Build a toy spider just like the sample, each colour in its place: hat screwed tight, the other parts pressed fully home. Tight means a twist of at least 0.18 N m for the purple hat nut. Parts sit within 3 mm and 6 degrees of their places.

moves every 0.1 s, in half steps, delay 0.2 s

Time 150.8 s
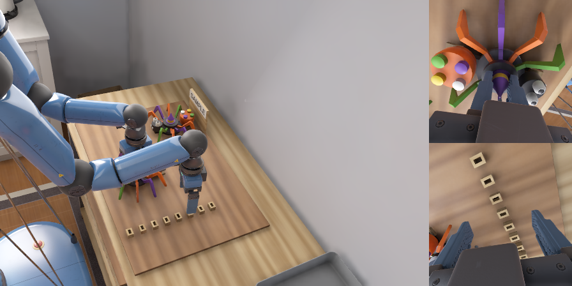C542 R509754463500600500525500403094e434713438 L464767502500600500411500454026e385713516

L499502502500614500500
L502502501500614500500
L500502500500614500500
L501502498500606500500
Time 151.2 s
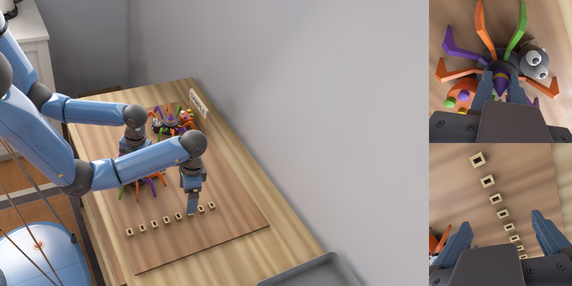C542 R509754463500600500525500403094e434713438 L464767502500600500407500537026e385713516

L501502498500566500500
L501502498500524500500
hold
hold
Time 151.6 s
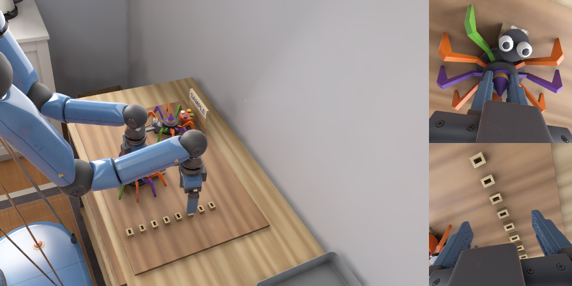C542 R509754463500600500525500403094e434713438 L464767502500600500444499583025e385713516

L503502499498502499515
L503502499498502499513
hold
hold
L500502500500502500500
